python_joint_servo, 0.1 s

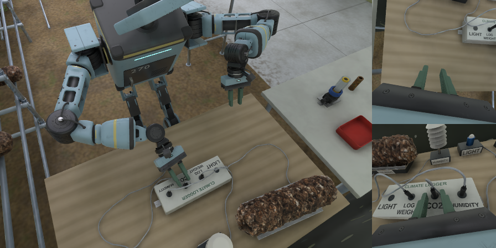R joints 112 34 -96 103 -154 60 81, 661 -106 931, 83 15 -54, 17 -98 -1, 30. L joints 134 59 -92 127 82 -81 -121, 484 232 1018, 42 -7 -91, -17 -98 0, 30. Torso joints 393. Base. Camera 929 -266 1768, -48 29 -83, 46 89 3
right.servo_j([1.957, 0.591, -1.682, 1.802, -2.685, 1.052, 1.407])
right.gripper.move(0.030)
left.servo_j([2.332, 1.026, -1.603, 2.211, 1.435, -1.417, -2.111])
left.gripper.move(0.030)
torso.move(0.393)
base.move(0.000, 0.000, 0.000)

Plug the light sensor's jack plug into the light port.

right.servo_j([2.026, 0.612, -1.716, 1.857, -2.577, 1.070, 1.320])
